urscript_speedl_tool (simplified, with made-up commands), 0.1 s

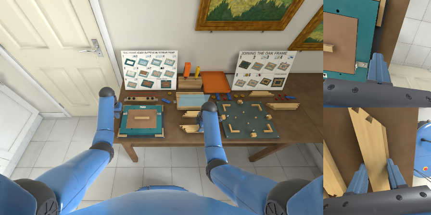R 252 835 424, 0 100 0, 4 0 -100, 40. L -288 786 482, 0 100 0, -100 0 0, 0. Base. Head 0 55. Camera 858, 0 82 57, 100 0 0

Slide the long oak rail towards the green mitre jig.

right: speedl(in_tool([0.094, -0.041, 0.021, 0.00, 0.00, 0.00]), a=5)
right: rq_move(253)
left: speedl(in_tool([0.000, 0.000, 0.000, 0.00, 0.00, 0.00]), a=5)
left: rq_move(255)
set_base([0.000, 0.000, 0.00])
set_head([0.00, 0.00])
